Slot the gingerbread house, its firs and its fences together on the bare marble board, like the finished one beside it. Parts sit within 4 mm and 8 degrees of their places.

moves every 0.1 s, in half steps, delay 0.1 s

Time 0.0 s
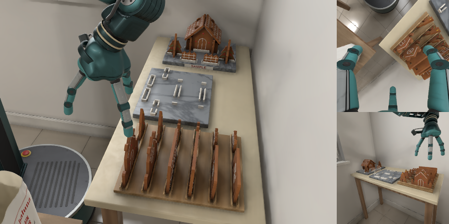C539 R470603378500600500600500509148t500416653i573542653m427542653e438535422

hold
R506502497498496496500t500506500i495497500m505497500
R517508492495492490500t500512500i490494500m510494500
R530520501496482484500t500511500i490494500m510494500
R542532518497472476500t500509500i491495500m509495500
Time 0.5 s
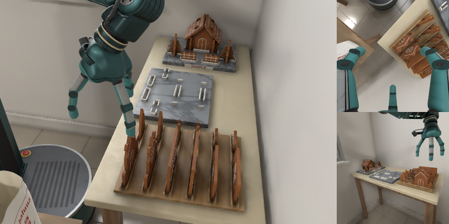C539 R473604377504600498599496513133t500425653i565538653m435538653e438539423

R545544545503460472500t500506500i491495500m509495500
R542544572507450471500t500505500i491495500m509495500
R532540595509442473500t500505500i491495500m509495500
R523536616511436475500t500507500i491495500m509495500
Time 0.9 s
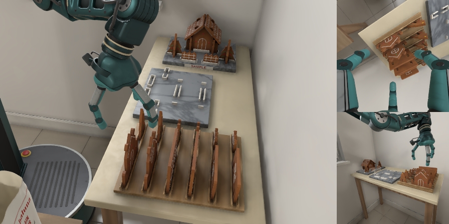C539 R482613388523597505588477541111t500433653i554531653m446531653e433558431

R510530628513432474500t500508500i490494500m510494500
R498520633514428476500t500508500i490494500m510494500
R486514634512428481500t500508500i490494500m510494500
R478508633508426483500t500508500i490494500m510494500
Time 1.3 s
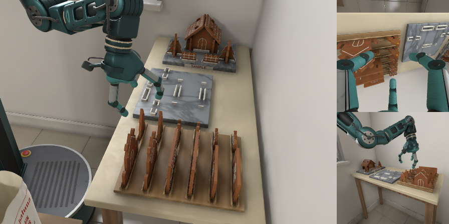C539 R483619419530591530549459577084t500444653i541524653m459524653e421580448

R468504632506424483500t500508500i489494500m511494500
R460498631506422483500t500509500i489494500m511494500
R452496630504422483500t500512500i489493500m511494500
R445492625502418484500t500512500i495497500m505497500
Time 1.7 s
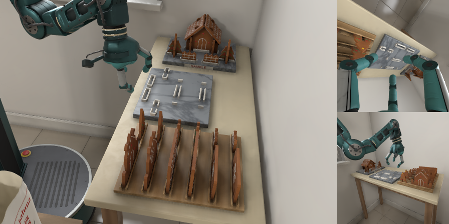C539 R476619443521587545504453588061t500454653i530517653m470517653e413588457

R439490621500414484500t500513499i495497499m505497499
R432488620498412484500t500513499i496498499m504498499
R430490616496408482500t500506498i491495497m509495497
R430488612496406482500t500501500i499500500m501500500
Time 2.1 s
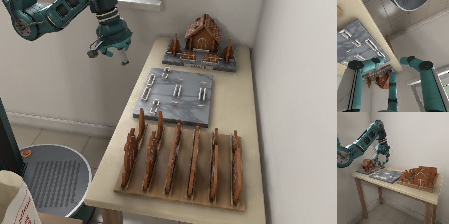C539 R462617468501586550447458574040t500470652i524514652m476514652e401595468

R435488604496412482500t500503501i501500501m500500501
R447492588497428486500t500510497i489494495m511494495
R462496573497448490500t500500501i501500500m499500500
R477500553499470494500t500499501m497502501
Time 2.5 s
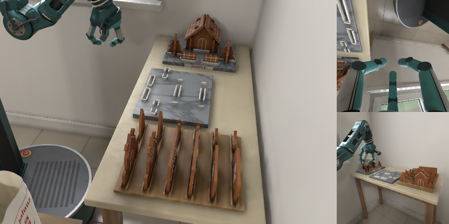C539 R450615488484589542411468534025t500476651i517510650m483510650e392598475

R489502533502486498500
R498500514502496500500
Ri501501501
hold
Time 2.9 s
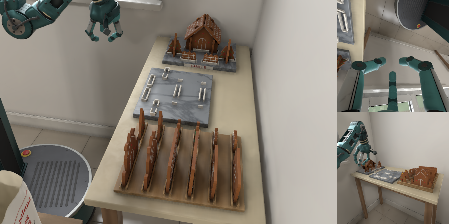C539 R447615494482590540408470524036t500473653i522513652m477513652e390598476

hold
R500498500
R500486500e498486500
R500472500e498472500
R500466500e498464500
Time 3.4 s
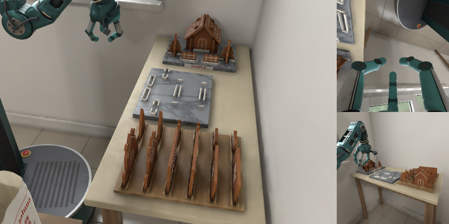C539 R447614494482590540408470525036t500473653i523513653m477513652e390598476

R500476500e498472500
R500488500
hold
hold
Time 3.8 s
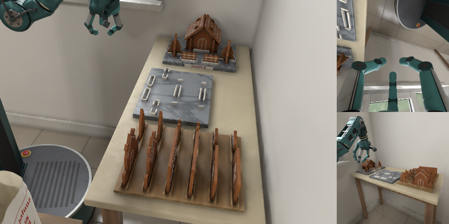C539 R447609494482590540408470525036t500473653i523513653m477513652e389592476

hold
hold
B501500495
B502500485
B504500470
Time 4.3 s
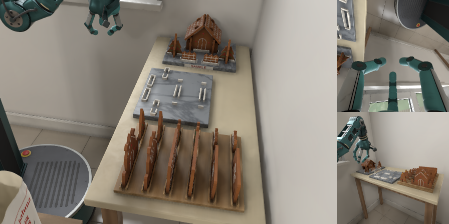C539 R448609494482590541408470525036t500473653i523513653m477513652e390592476

R502500498 B505500455
B507500443
B509499433
R500500498 B510499427
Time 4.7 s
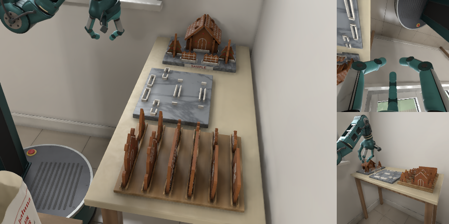C539 R452609481487590543412470537036t500473653i523513653m477513652e392592471

B510499423
B510499422
B510499423
B509499428
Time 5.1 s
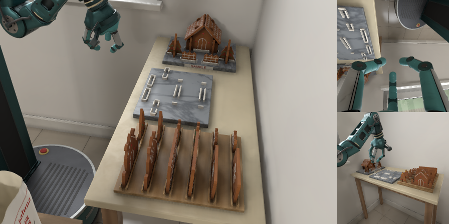C539 R455609462496590544421470553036t500473653i523513653m477513652e394592465

B508499436
B507499446
B505500458
B503500472
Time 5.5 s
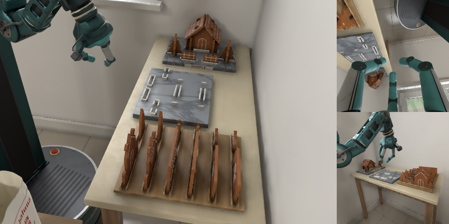C539 R454609444504590544432470567036t500473653i523513653m477513652e395592457

B502500486
R498500504 B505500491
B514500483
R502500500 B526499467
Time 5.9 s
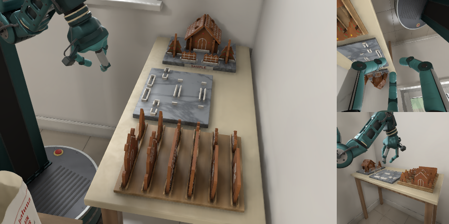C539 R453609438507590544436470571036t500473653i523513653m477513652e395592455

R505502493 B538498452
B547497441
B554497433
B558496427
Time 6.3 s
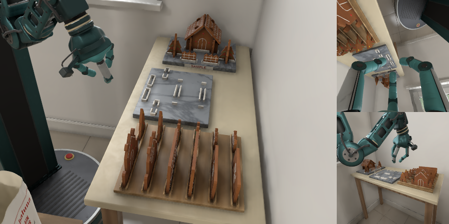C539 R461609417513590542448470580036t500473653i523513653m477513652e408592440

B560496424
B559496425
B555496431
B549497438
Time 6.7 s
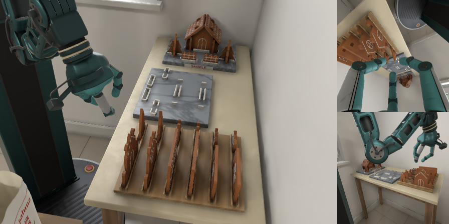C539 R468609384522590539466470589036t500473653i523513653m477513652e420592418

B540498450
B529499464
B517499478
hold
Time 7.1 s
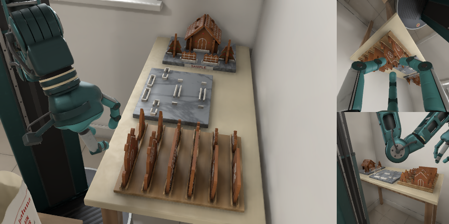C539 R468609363527589536478470593036t500473653i523513653m477513652e425592407

R499498506
hold
hold
R502500498
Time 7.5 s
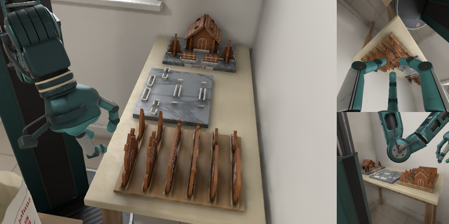C539 R468609363527590535479470593036t500473653i523513653m477513652e425592405

hold
hold
hold
hold
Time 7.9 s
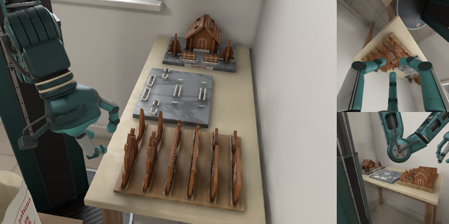C539 R468609362527590535479470593036t500473653i523513653m477513652e425592405

R505508508502498500500
R512516517504496502500
R525528531509490507500
R537536544515482510500
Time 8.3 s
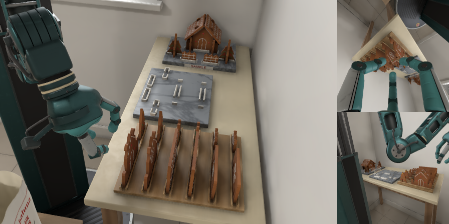C539 R469610364527589537478469592036t500473653i523513653m477513652e425592406

R548546555522476514500
R549554559524474516500
R536556552522476514500
R521550542517480510500
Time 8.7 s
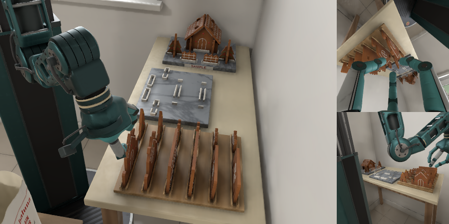C539 R478621376509584553467452581036t500473653i523513653m477513652e429592406

R509538529511488505500
R504526520
R499512508500500500500
R500504502
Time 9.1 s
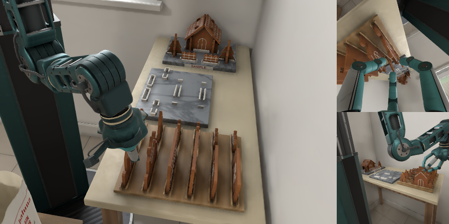C539 R480628382502581559463445575036t500473653i523513653m477513652e429592406

R500500500500500500500
hold
R500502502t500503500i497498500m502499500
R501520514t500506500i495497500m504498500
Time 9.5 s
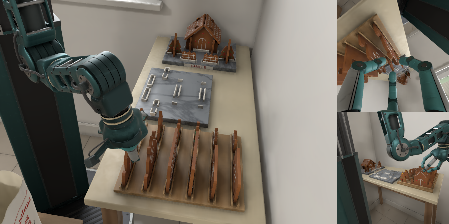C539 R480628382502581559463446575035t500474653i522513653m477513652e429592407

R505536526
R505542530t500506500i495497500m504498500
R505534524500498500500t500506500i495497500m504498500
R502524516t500505500i495497500m504498500
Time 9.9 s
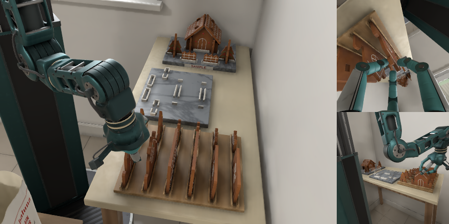C539 R481635387501581559463445575024t500481653i517510653m481511652e427593410

R501512508t500506500i495497500m504498500
R500504504t500506500i495497500m504498500
Ri499499500m504498500
Rm504498500
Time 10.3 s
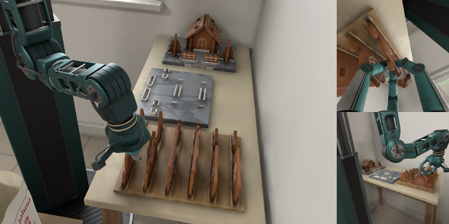C539 R481637388501580559462445575013t500487653i513508654m486508652e426593411

Rm504498500
Rt500505498i492496497m504498498
Rt500511494i485491491m510494493
Rt500515491i479488487m515491489
R500498500t500513493i481489489m512493492
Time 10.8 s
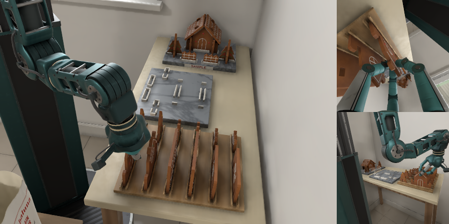C539 R481637388501581559462445575006t500490652i513507653m491505650e426593411

R500486500t500512493i480489488m512493492
R500472502t500514493i478487486m514492491
R494460517
R488458538
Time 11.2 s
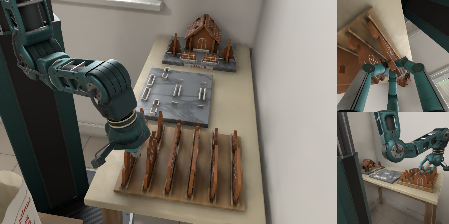C539 R481635389501581559462445575004t500492651i513507653m493504649e426593411

R480464573t500512493i478488487m513493492
R477474603t500511494i480488488m511494493
R481484623t500510494i481489488m510494493
R490492630t500509494i482490489m509495494
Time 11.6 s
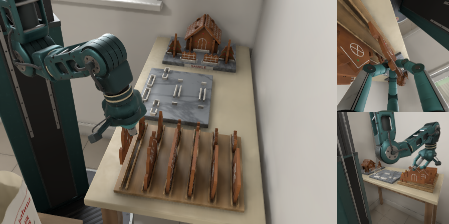C539 R477627405501581559462446575004t500493651i513508653m493504650e416593419

R504496630t500508495i483490490m508495495
R516496629502502500500
R530496628t500510495i482489489m509495494
R542496626
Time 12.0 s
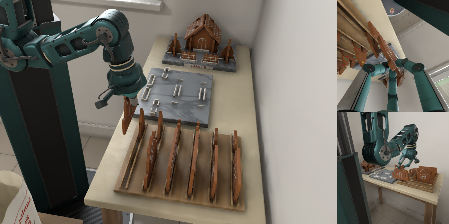C539 R477626428501581559462446575004t500492651i513508653m493504650e410593419

R557494621t500510494i481489488m510494493
R567494616
R580494608t500510495i482489489m509495494
R587496601
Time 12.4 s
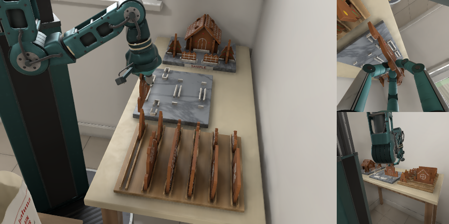C539 R487625453501581559463446575004t500492651i513508653m493504649e421593418

R594498590t500510494i481489488m510494493
R591504577500502500500
R579512558t500509494i482489489m509495494
R560520538
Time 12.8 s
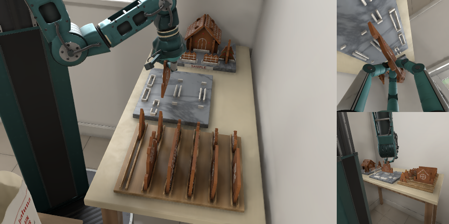C539 R506625472501581559463446575004t500492651i513508653m493504649e441590427

R538524520t500510494i480489488m510494493
R519522508t500512494i479488487m512493492
R506514501t500513493i478487486m513493491
hold
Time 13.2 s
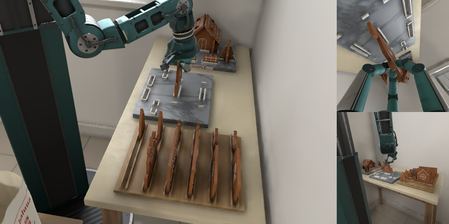C539 R515630477501581559463446575004t500492651i513508653m493504649e448587431

Rt500512493m512493492
Ri479488487m511493492
Rt500511494i480488488m511494493
R500506496500498502500
R499512494500498504500
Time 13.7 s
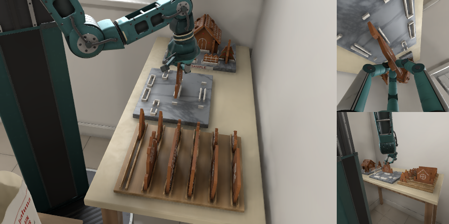C539 R515631477501581559463445575004t500493651i513508653m493504649e448587431

R500516496t500510494i481489488m510494493
R502514500i481489489m510494494
R500514500
R500512500
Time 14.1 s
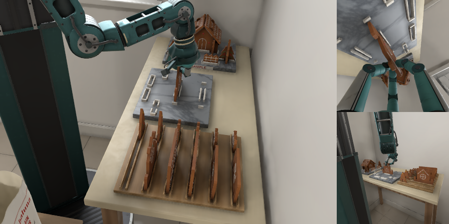C539 R515634477500581559464445575004t500492651i513508653m493504650e448587430

R500512498
R500510498
hold
hold
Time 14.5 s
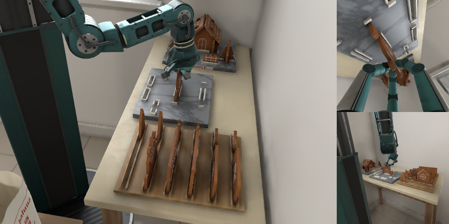C539 R515636476500581559464445575004t500493651i513508653m493504650e448587430

Rt500509495i482490489m509495494
R500500500t500503497i488493492m503498497
Rt500490500i500500497m493504501
Rt500483501i508505499m485509503
R500498498t500482502i510506500m484509504
R498494496m488507503
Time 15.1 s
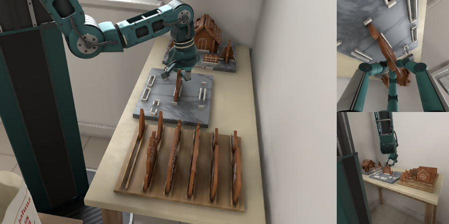C539 R515636476500581559464445575015t500484651i515509651m488507650e448587430

R497486490t500496501i504502501m495503501
R496476484m499501500
R497460470t500501500
R493444456
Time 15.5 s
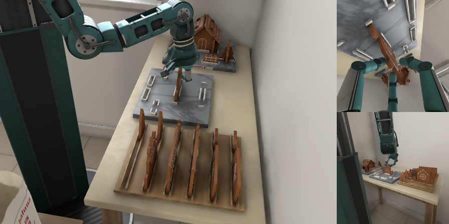C539 R514632474500581559464445575037t500473653i523513653m477513653e447588429

R489436431
R482438407
R476456386
R473474376
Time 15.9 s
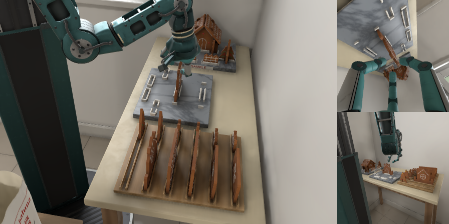C539 R511620459500581559464445575036t500474652i523513653m477513653e445589423

R470490372494498503500
R470498372486498503500
R470506372478500502500
R472510374472500503500
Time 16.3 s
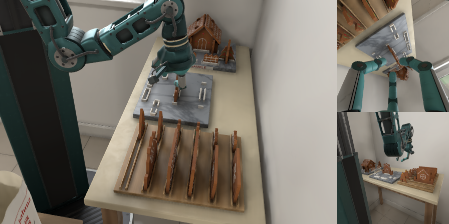C539 R506617436499583556464447577036t500474652i523513653m477513653e441590417

R472512374468500503500
R472514374468498503500
R471520376470498503500
R473524382472500503500
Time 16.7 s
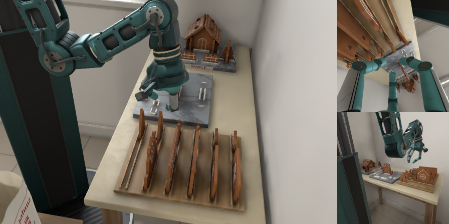C539 R500620409497592539465463586036t500474652i523513653m477513653e438591414

R477526402476500503500
R484526425482500502500
R491526453488500501500
R495524474
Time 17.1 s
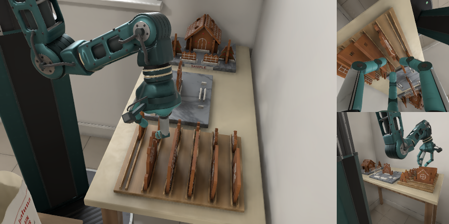C539 R495625389496597524465476590036t500474652i523513653m477513653e435592412

R499516490
R500508496
hold
hold
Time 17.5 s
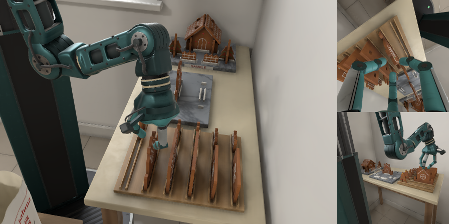C539 R494628385495597522465478591036t500474652i523513653m477513653e434592412

hold
R500518504t500503500i497498500m503498500
R501534508500500498500t500505500i495497500m505497500
R501538510t500505500
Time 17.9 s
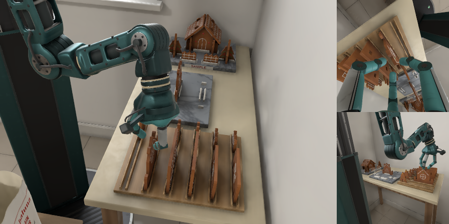C539 R494629385495597522465478591035t500474652i522513653m477513653e433592412

R501530508t500505500i495497500m505497500
R500518504t500505500i495497500m505497500
R500508502498500500500t500505500i495497500m505497500
Rt500505500i495497500m505497500
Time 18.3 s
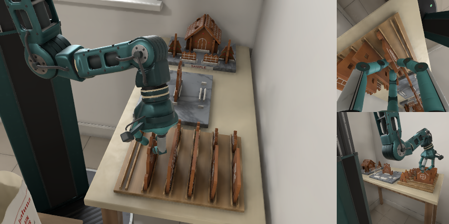C539 R494636387496597522465478591021t500481652i516509653m483510653e431592413

R500502500t500505500i495497500m505497500
Rt500505500i498499500m505497500
Rt500503498i494497497m505497497
Rt500509495i486492491m512493492
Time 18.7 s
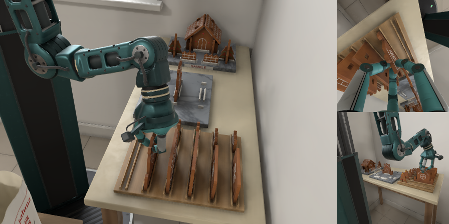C539 R495636387496598521465479591011t500487653i513508654m489506653e431592413

Rt500514492i479488486m518489487
Rt500514492i478488485m518489487
R500496500
R500484500i478487485
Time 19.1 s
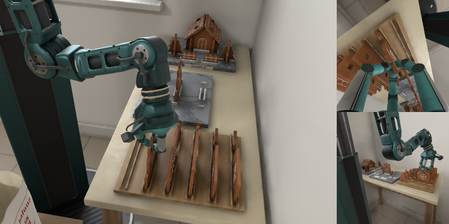C539 R495636387496598521465479591004t500491650i512507653m493504650e431592413

R500468500500500498500
R502446504500498496500
R505424513499498492500
R510406537498496484500
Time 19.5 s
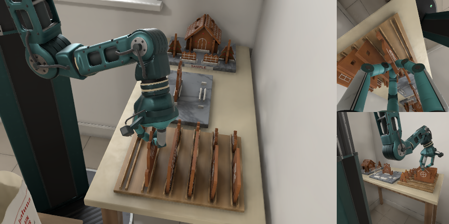C539 R495628387498598521464480591004t500492650i513507653m493504650e433592413

R515400561498496478500
R521410586501494476500
R531428601506494477500
R544452610510494481500
